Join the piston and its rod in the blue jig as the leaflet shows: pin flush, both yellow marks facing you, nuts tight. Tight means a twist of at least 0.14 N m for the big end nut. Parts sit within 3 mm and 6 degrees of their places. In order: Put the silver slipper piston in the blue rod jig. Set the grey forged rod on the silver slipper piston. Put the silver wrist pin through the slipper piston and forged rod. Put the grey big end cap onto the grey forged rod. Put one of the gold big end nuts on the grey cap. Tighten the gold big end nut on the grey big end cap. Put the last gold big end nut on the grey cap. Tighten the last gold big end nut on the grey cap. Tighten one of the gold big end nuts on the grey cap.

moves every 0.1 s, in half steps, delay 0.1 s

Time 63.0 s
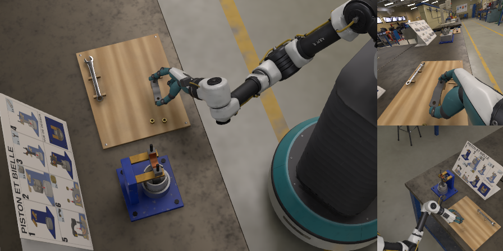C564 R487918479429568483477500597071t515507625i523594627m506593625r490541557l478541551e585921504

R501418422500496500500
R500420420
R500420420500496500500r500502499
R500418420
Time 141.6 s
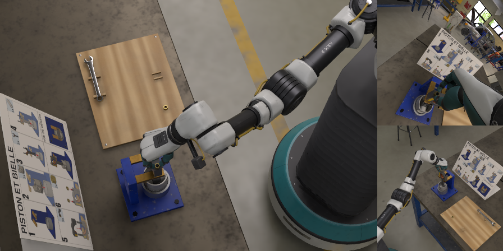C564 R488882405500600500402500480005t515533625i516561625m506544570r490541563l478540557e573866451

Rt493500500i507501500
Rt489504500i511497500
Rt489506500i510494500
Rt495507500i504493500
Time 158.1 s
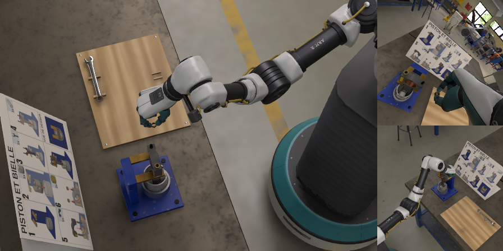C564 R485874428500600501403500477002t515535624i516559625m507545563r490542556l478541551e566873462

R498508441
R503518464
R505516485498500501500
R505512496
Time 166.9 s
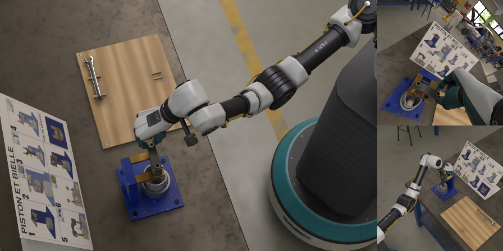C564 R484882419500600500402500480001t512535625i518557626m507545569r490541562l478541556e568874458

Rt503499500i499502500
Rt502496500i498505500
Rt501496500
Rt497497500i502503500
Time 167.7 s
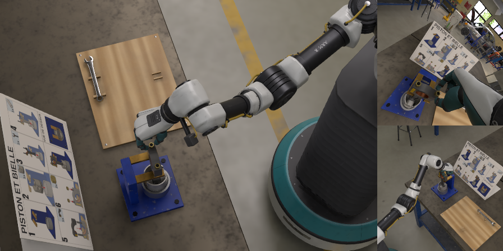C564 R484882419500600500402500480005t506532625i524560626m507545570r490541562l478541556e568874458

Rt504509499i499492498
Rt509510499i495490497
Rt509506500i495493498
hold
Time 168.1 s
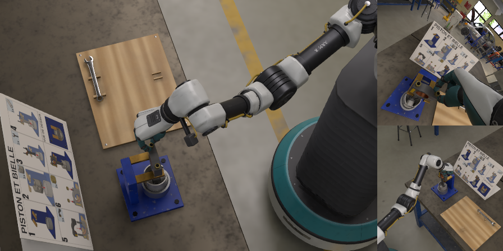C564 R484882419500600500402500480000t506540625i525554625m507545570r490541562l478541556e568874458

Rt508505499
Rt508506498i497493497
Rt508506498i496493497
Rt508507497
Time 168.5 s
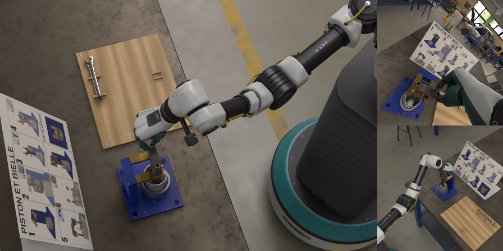C564 R484882419500600500402500480000t509537625i521556626m507545570r490541562l478541556e568874458

Rt508508497i496492496
Rt508509497
Rt507510497i499491497
Rt503500500i499501500
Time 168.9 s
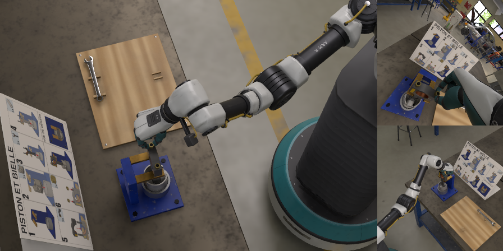C564 R484882419500600500402500480002t513535625i516558625m507545570r490541562l478541556e568874458

Rt502498499i499503500
Rt501496500i499505500
Rt499497500i501503500
Rt494499500i506501500
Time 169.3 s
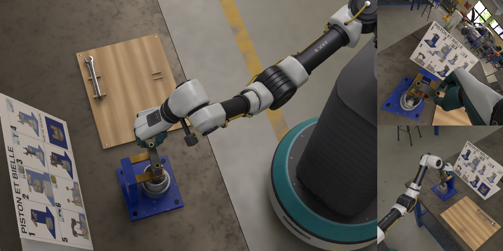C564 R484882419500600500402500480006t515532625i515561625m507545570r490541562l478541556e568874458

Rt490502500i510497500
Rt488505500i510495500
Rt493507500i506494500
Rt500508499i500493499
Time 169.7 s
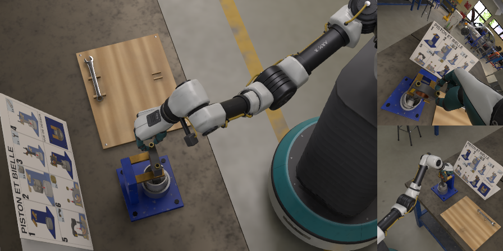C564 R484882419500600500402500480003t504533625i526559626m507545570r490541562l478541556e568874458

Rt507510499i496491498
Rt509510499i495490497
Rt508505500i496493498
Rt508504499
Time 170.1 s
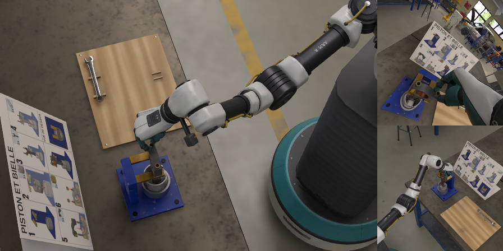C564 R484882419500600500402500480000t506540625i524554626m507545570r490541562l478541556e568874458

Rt509505498i497494497
Ri496493497
Rt509506497i496493496
Rt509507497i496492496
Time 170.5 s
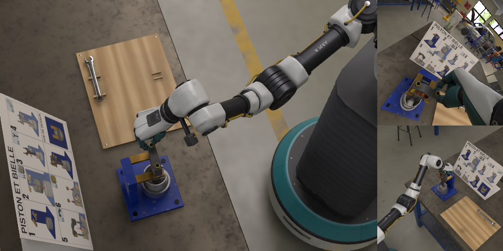C564 R484882419500600500402500480000t509537625i521556626m507545570r490541562l478541556e568874458

Rt508509497i497492496
Rt507510497i498491497
Rt507510497
Rt503499500i499502500
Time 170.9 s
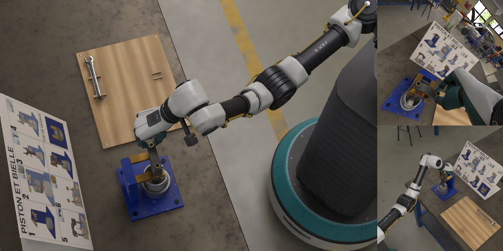C564 R484883419500600500402500480002t513535625i516558625m507545570r490541562l478541556e568874458

Rt502496500i499505500
Rt500496500
Rt496498500i504503500
Rt491501500i508499500
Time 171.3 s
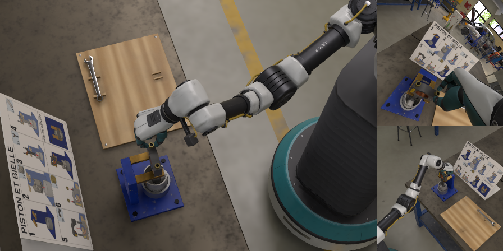C564 R484882419500600500402500480007t515531625i515562625m507545570r490541562l478541556e568874458

Rt488505500i511495500
Rt491507500i508494500
Rt498507499i503493499
Rt505509499i498491498
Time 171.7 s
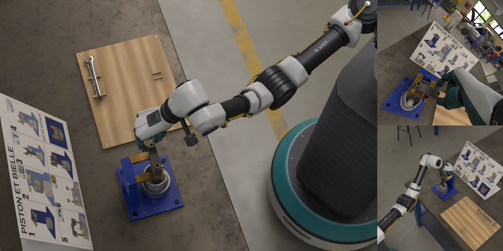C564 R484882419500600500402500480000t503537625i527557625m507545570r490541562l478541556e568874458

Rt508510498i495490497
Rt508505500i495493498
Rt508504500
Rt508504499
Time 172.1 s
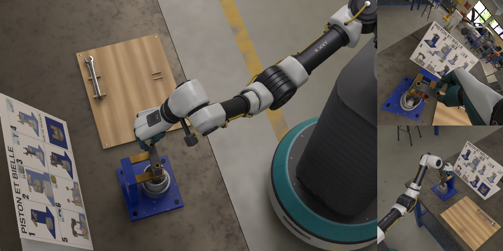C564 R484882419500600500402500480000t507539625i523555626m507545570r490541562l478541556e568874458

Rt508506498i497493497
Rt508506498i496493497
Rt509507498
Rt509508497i497492496
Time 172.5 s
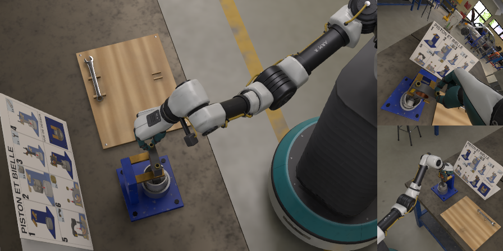C564 R484882419500600500402500480000t509536625i520557626m507545570r490541562l478541556e568874458

Ri498491497
Rt507510497
Rt503500500i498501500
Rt503497500i499504500
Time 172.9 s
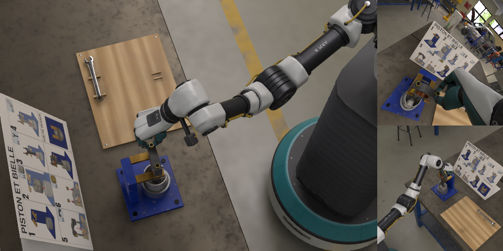C564 R484882419500600500402500480002t514534625i516558626m507545570r490541562l478541556e568874458

Rt502496500i499505500
Rt499497499i502503499
Rt492499500i506501500
Rt488503500i510497500
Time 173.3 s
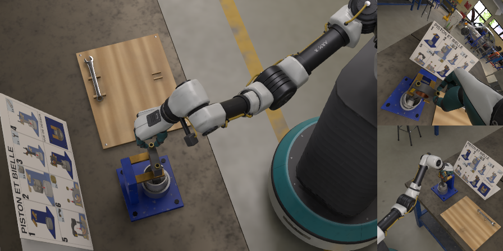C564 R484882419500600500402500480008t513531625i518562625m507545570r490541562l478541556e568874458

Rt489506500i510495500
Rt495507499i505493499
Rt502509499i499492498
Rt507510499i495490498
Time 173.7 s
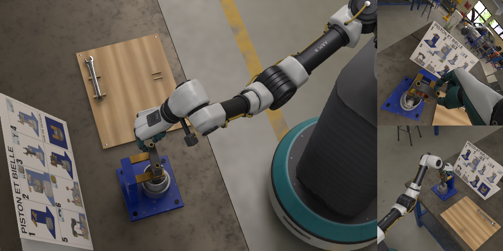C564 R484882419500600500402500480000t504538624i526555625m507545570r490541562l478541556e568874458

Rt508509499i495491498
Rt508504500i496494498
Rt508504499
Rt509505499i497494497
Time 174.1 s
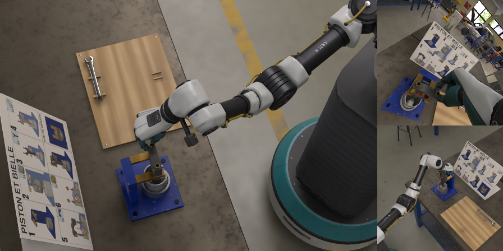C564 R484882419500600500402500480000t507538625i523555626m507545570r490541562l478541556e568874458

Ri497493497
Rt509507498i497493497
Rt509508497i497492497
Ri497491497
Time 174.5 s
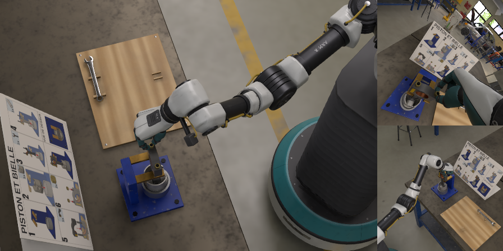C564 R484882419500600500402500480000t510536625i520557626m507545570r490541562l478541556e568874458

Rt508509497
hold
Rt503498500i499502500
Rt502496500i499505500
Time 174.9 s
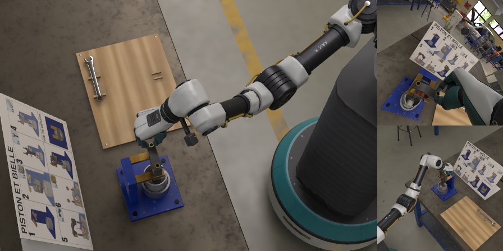C564 R484882419500600500402500480002t514534625i516558626m507545570r490541562l478541556e568874458

Rt500496499
Rt495498499i504503499
Rt490502500i509499500
Rt488505500i511495500
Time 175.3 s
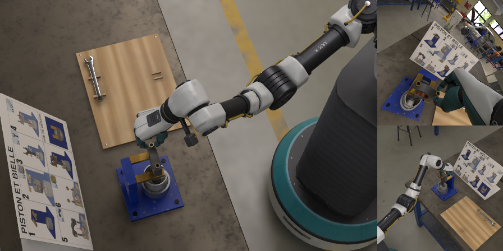C564 R484882419500600500402500480008t513531624i518562625m507545570r490541562l478541556e568874458

Rt492507500i508494500
Rt499508500i502492499
Rt505509500i496491498
Rt508510499i494490497
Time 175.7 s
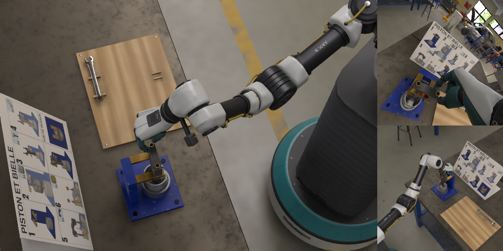C564 R484882419500600500402500480000t505539625i526554625m507545570r490541562l478541556e568874458

Rt509505499i496493498
Ri497494498
Ri497494498
Rt508506498i496494497
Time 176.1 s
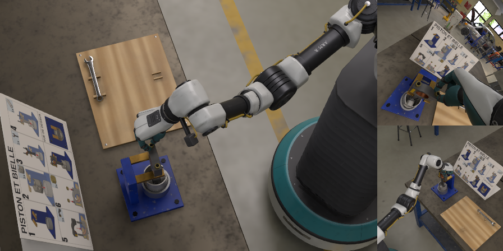C564 R484882419500600500402500480000t508538625i523555626m507545570r490541562l478541556e568874458

Rt509506498i496493497
Rt509507497i496492496
Rt509508497
Rt508510497i498491497
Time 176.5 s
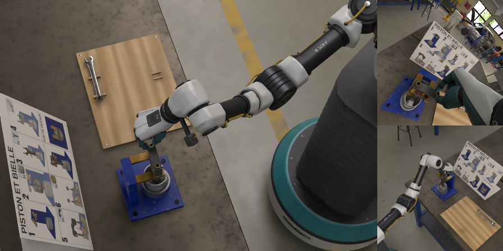C564 R484882419500600500402500480001t511535625i519557626m507545570r490541562l478541556e568874458

hold
Rt503500500i499501500
Rt502496500i499504500
Ri499505499
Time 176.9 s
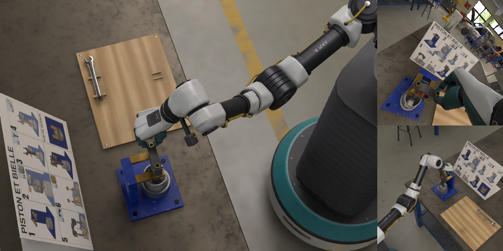C564 R484882419500600500402500480004t515533625i516559626m507545570r490541562l478541556e568874458

Rt497497499i502503499
Rt491500500i507500500
Rt488504500i511496500
Rt490506500i510494500
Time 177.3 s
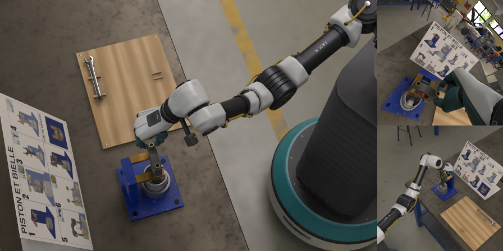C564 R484882419500600500402500480008t510531625i520562625m507545570r490541562l478541556e568874458

Rt496508499i504494499
Rt503509499i498492499
Rt508510499i495490498
Rt509506500i495493498
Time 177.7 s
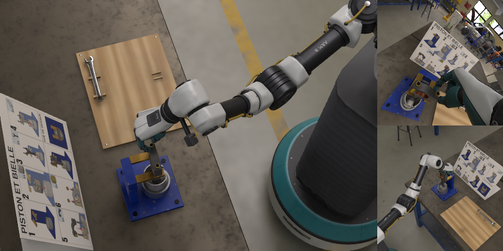C564 R484882419500600500402500480000t505540624i526554625m507545570r490541562l478541556e568874458

Rt508504500
hold
Rt508505498i497494497
Rt508506498i496493497
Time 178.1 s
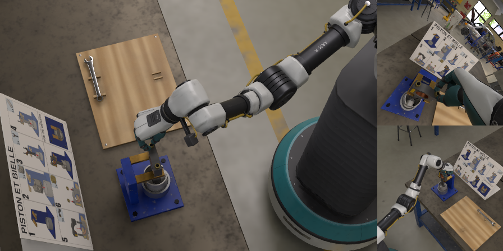C564 R484882419500600500402500480000t508538625i523556626m507545570r490541562l478541556e568874458

Rt509507497
Rt509508497i496492497
hold
Rt508510497
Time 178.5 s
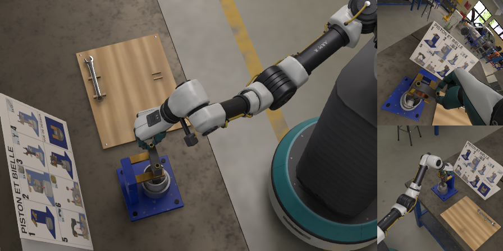C564 R484882419500600500402500480001t512535625i517557626m507545570r490541562l478541556e568874458

Rt504500500i499501500
Rt503498500i499503500
Rt502496500i499505500
Rt499497499i501504499
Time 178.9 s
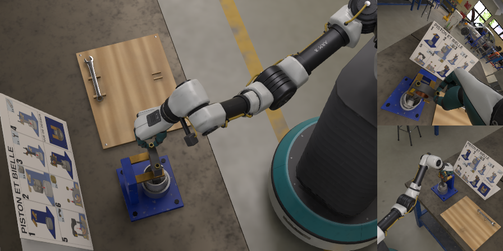C564 R484882419500600500402500480005t515533625i516560626m507545570r490541562l478541556e568874458

Rt493499500i505501500
Rt489502500i509498500
Rt488505500i510495500
Rt493507500i506494500
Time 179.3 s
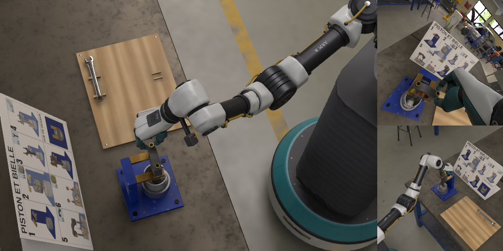C564 R484882419500600500402500480005t506532625i524560625m507545570r490541562l478541556e568874458

Rt501508499i501492499
Rt507510499i496490498
Rt509510498i495490497
Rt508505500i496493498
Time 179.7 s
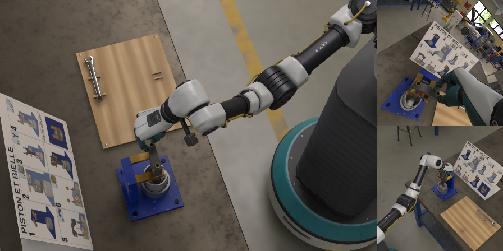C564 R484882419500600500402500480000t506540625i525554625m507545570r490541562l478541556e568874458

Rt508504499i497494497
Rt509505499i497494497
Ri496493497
Rt509506498i496493497
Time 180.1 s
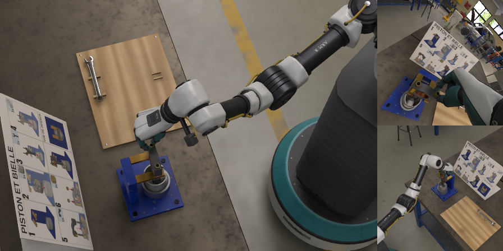C564 R484882419500600500402500480000t508538625i523556626m507545570r490541562l478541556e568874458

Rt509507497i496492497
hold
Rt508510497i498491497
hold
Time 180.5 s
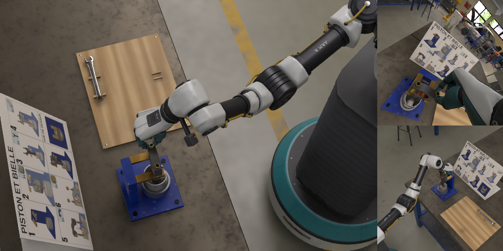C564 R484882419500600500402500480002t513535625i517557626m507545570r490541562l478541556e568874458

Rt503499500i499502500
Rt502496500i499505500
Rt501496499
Rt496498500i503503500
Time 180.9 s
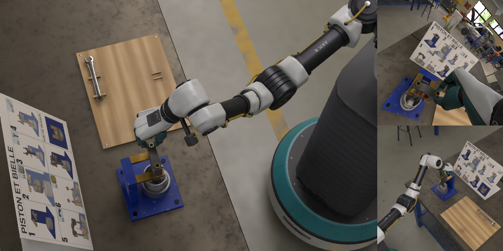C564 R484882419500600500402500480006t516532625i516561626m507545570r490541562l478541556e568874458

Rt490501500i508499500
Rt488505500i511496500
Rt491507499i509494499
Rt498507500i503493499
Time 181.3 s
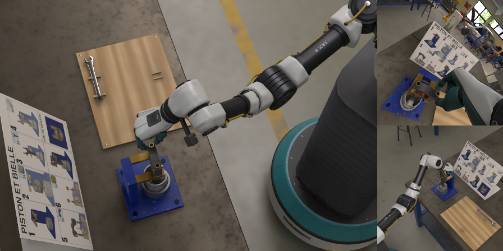C564 R484882419500600500402500480004t505533625i525560626m507545570r490541562l478541556e568874458

Rt504509499i497491498
Rt508510499i494490497
Rt509505499i496493498
Ri497494498
